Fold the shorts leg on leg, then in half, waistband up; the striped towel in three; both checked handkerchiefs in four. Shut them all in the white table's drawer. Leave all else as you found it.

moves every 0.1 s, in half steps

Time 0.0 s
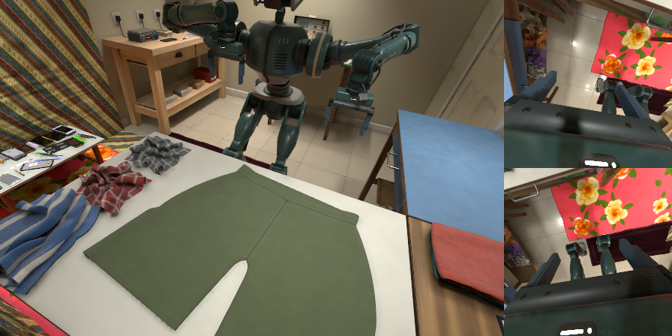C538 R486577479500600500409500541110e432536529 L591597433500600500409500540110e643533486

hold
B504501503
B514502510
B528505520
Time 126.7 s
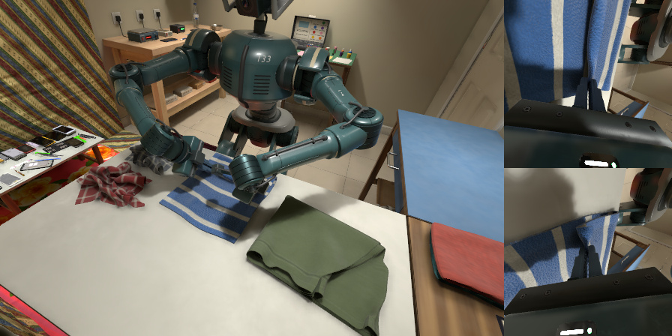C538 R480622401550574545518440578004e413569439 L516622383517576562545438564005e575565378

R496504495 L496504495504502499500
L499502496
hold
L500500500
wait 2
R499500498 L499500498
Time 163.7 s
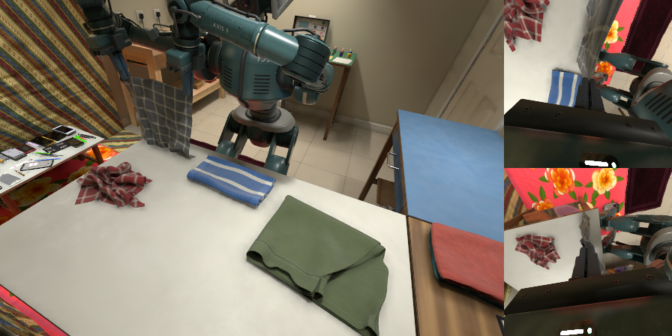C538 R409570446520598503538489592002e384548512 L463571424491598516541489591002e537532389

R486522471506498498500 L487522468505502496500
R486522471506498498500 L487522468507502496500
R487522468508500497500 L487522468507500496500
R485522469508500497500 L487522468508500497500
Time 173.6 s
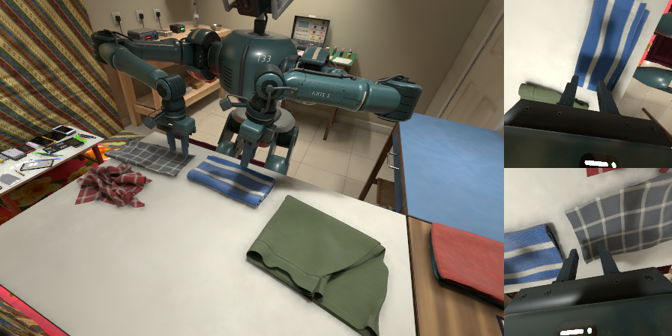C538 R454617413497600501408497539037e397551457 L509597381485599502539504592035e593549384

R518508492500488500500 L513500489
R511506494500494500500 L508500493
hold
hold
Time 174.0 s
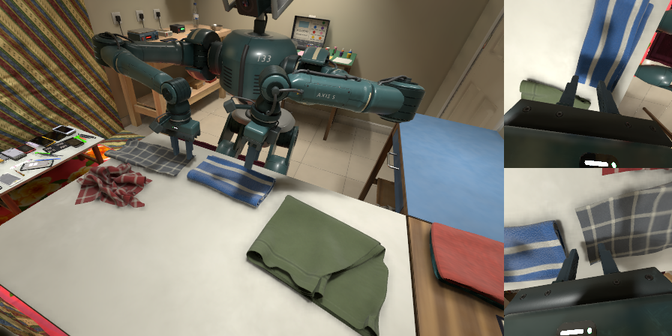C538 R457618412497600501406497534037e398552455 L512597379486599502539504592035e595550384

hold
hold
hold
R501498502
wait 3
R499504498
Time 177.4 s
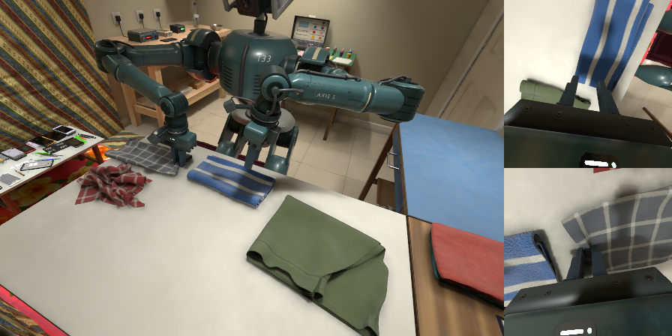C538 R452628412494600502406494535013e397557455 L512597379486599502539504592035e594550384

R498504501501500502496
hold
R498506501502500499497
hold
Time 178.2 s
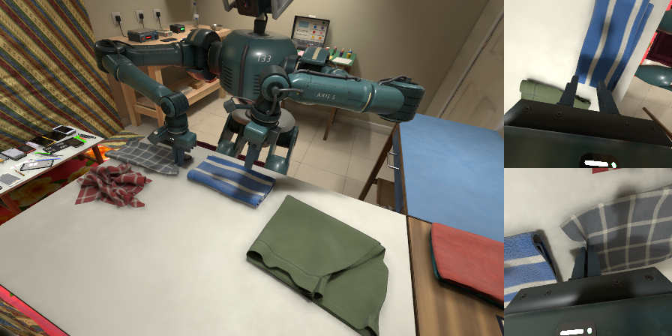C538 R452628412494600502407493535003e397557455 L512597379486599502539504592035e594550384

hold
R499502503502500499505
R497498503503500501500
R494490502
R494480502501500504500
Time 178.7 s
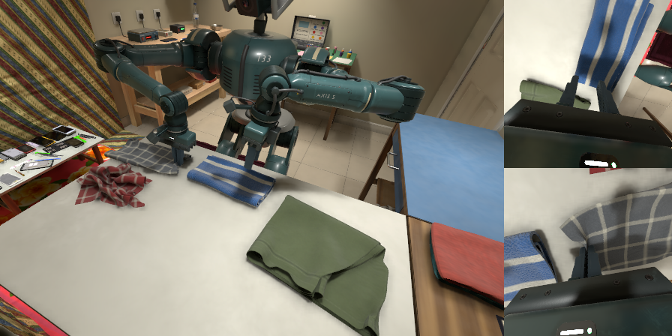C538 R452627413493600503407492535003e397557455 L511597379486599502539504592035e594550384

R491472503
R487466504
R480462505498500494500
R475462508496500489500e475480544
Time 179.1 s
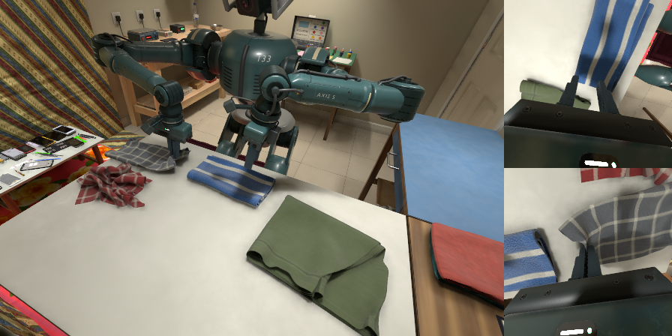C538 R448620414494600502407494535003e395553459 L511597379486599502539504592035e594550384

R468464511496500487500e467488558
R466464512495500485500e468494562
R464466512495500485500
R461468511495500485500
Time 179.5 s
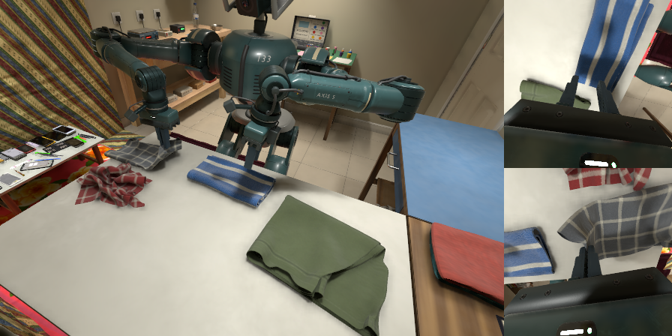C538 R441612416505600498407505535003e389552471 L511597379486599502539504592035e594550384

R461472511494498481500
R462474513492498477500
R462476513490498476500
R462480513492500475500
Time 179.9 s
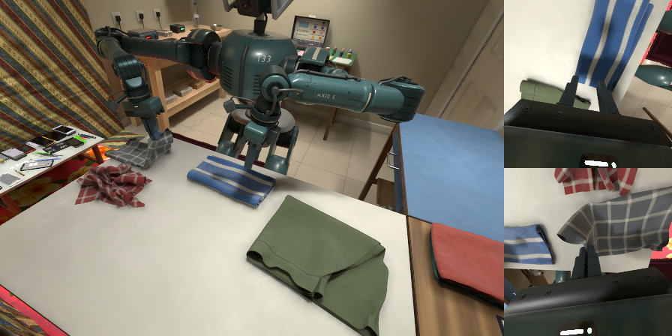C538 R434607419519598493408520533003e384554486 L511597379486599502539504592035e594550384

R466484512493500479500
R472488510494498483500
R481492506496498489500
R489496504497500492500
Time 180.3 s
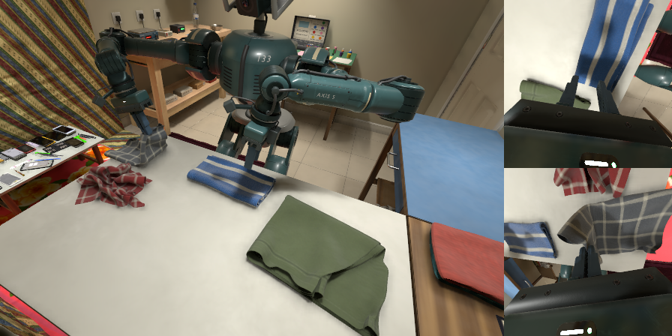C538 R428605421532594489411534531003e383556496 L511597379486599502539504592035e594550384

hold
hold
hold
hold
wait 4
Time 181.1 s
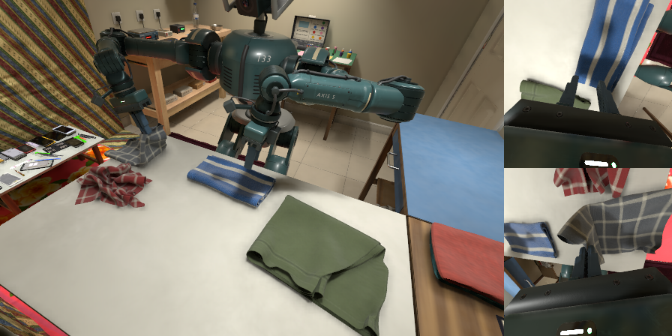C538 R427604421532594488412534532003e382557497 L511597379486599502539504592035e594550384

R496502501499500498500
R492504503498500494500
R487508504496502489500
R481512506494502483500
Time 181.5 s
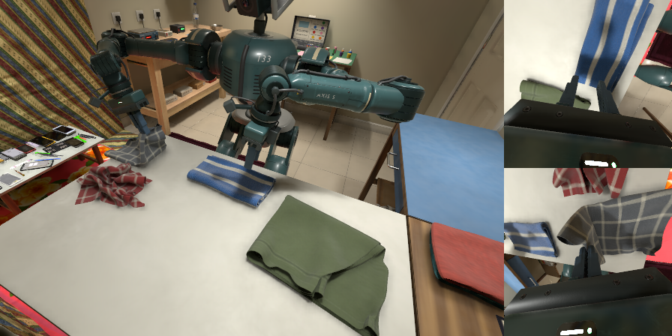C538 R426606422537592486414540531003e382558499 L511597379486599502539504592035e594550384

R473518509492502477500
R470520510490502472500
R468522511490504472500
R466524512488504472500
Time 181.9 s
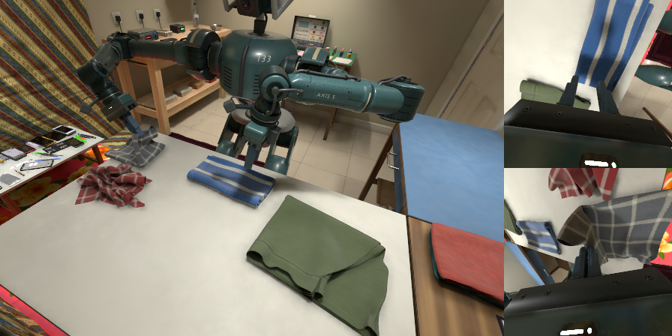C538 R419610424554582480424557530003e383561508 L511597379486599502539504592035e594550384

R464526512489504474500
R466526512490502476500
R475520508494502483500
R485514505497502491500
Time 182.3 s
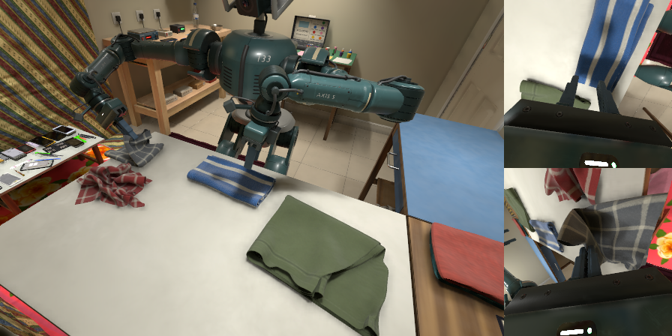C538 R414614426564572474433569527003e383564514 L511597379486599502539504592035e594550384

R489510504498500494500e502510506
R492508503e501522504 Le498492501
R494510500498500494500e504534505
R492510503498500494500e506540504
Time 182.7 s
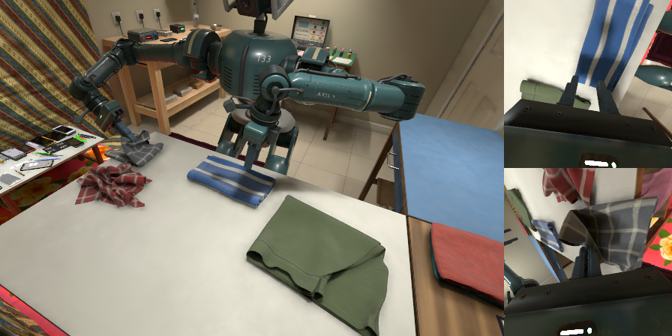C538 R412616426567569473436572526003e384568515 L511597379486599502539504592035e594549385

R489510504498502494500e508546510
R489510504496500495500e511556507
R485514505496502493500e515568508
R481514506497502492500e517566507
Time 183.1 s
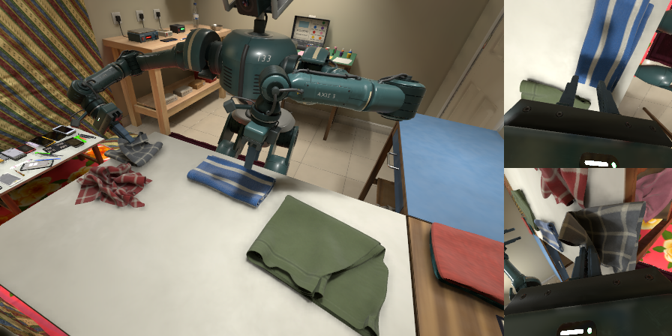C538 R409619427570565471439576525003e386579516 L511597379486599502539504592035e595549385

R482516508497504492500e516556505
R483516506497502492500e520558502
R479520507497502491500e530576494
R478522510496502489500e538586487
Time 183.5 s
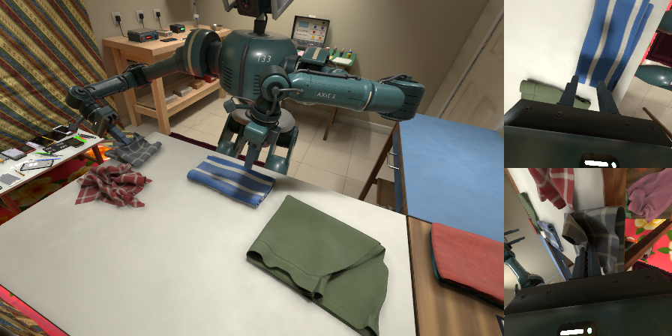C538 R405623429573560468445580524003e390592517 L511597379486599502539504592035e595549385

R484518508497502491500e533570487
R491510503e523544488
R496504499
R498500501
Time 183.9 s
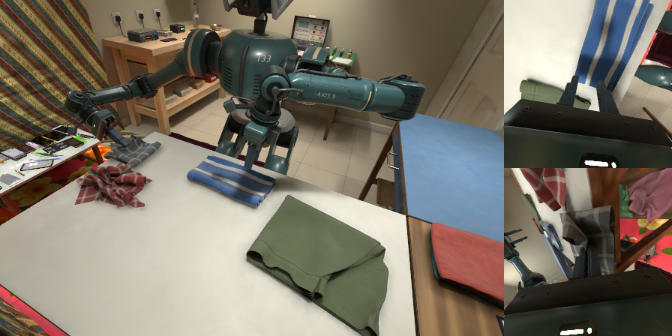C538 R403625430575558467447582523003e395603514 L511597379486599502539504592035e595549385

hold
hold
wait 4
R500500500500500500510
R500498500500500500504
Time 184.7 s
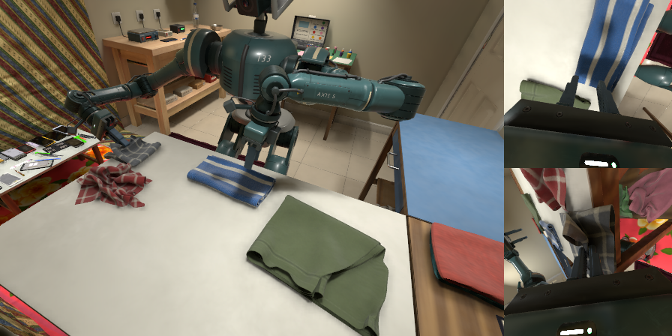C538 R403625430575558468447582523011e395603514 L511597379486599502539504592035e595549385

R500496500500500500503
R500494500501500502500
R498496501501500502508
R496496501501500502500
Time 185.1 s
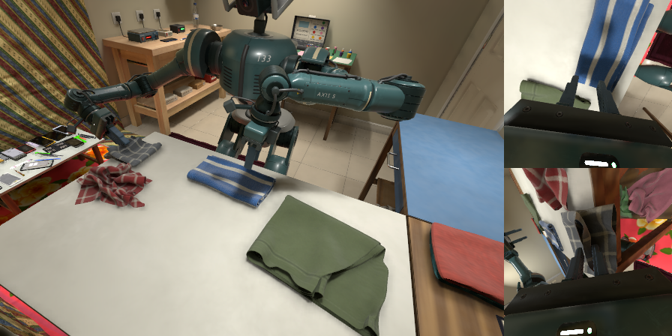C538 R403624430574558468446581524017e395602514 L511597379486599502539504592035e595549385

R496494501501500504504
R496492501502502506500
R494494502502504506500
R487496506504504505500
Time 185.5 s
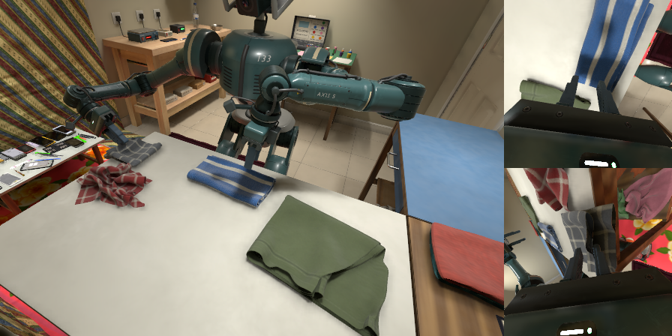C538 R401622431572562467444579526021e394601515 L511597379486599502539504592035e595549385

R482496508504506507505
R478494510505506509500
R476494510503506509500
R478494510503508509500
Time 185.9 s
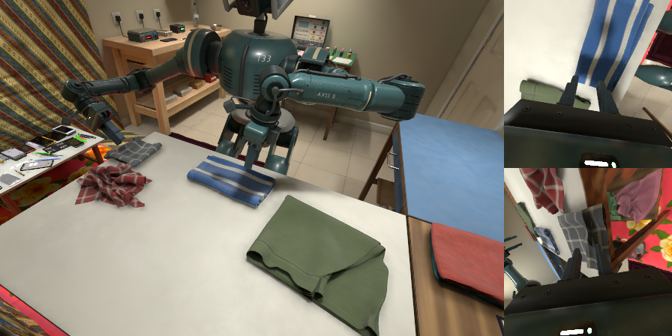C538 R397621432567566467441575530026e393597517 L511597379486599502539504592035e595549385

R480494509505508509504
R485490505508512510500
R487486504508516512500
R491482503511518513500
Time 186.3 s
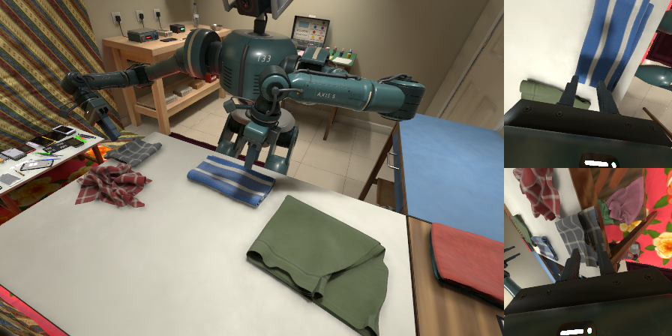C538 R394619434557574464438568540030e392593521 L511597379486599502539504592035e595549385

R491478503511518513503
R490474501511518513500
R490472501509516514500
R491472499509516514500
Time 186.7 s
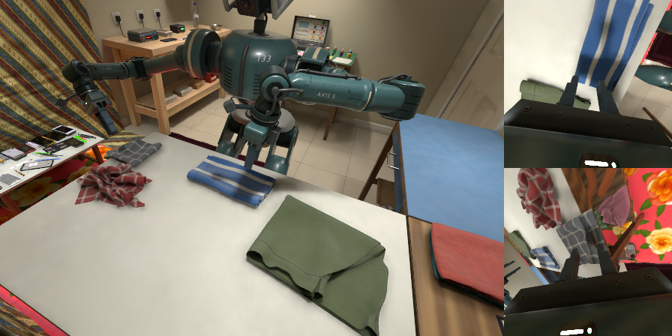C538 R392613434545581463438558552033e390587523 L511597379486599502539504592035e595549385

R493476498511518513503
R497478497512520511500
R499480496511520509500
R501480491513522508500
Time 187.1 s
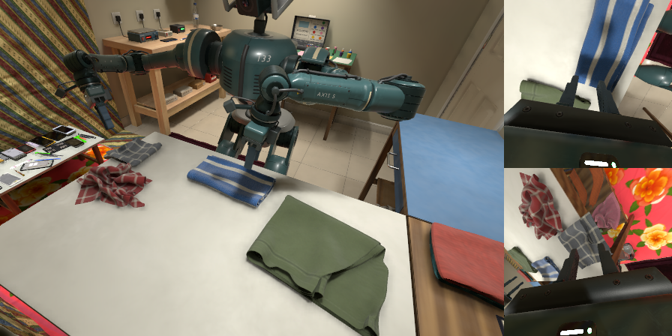C538 R391609433533587465442548566036e388581524 L511597379486599502539504592035e595549385

R504480486515524506500
R506480481514524504500
R509482478514524504500
R511482475514526504500
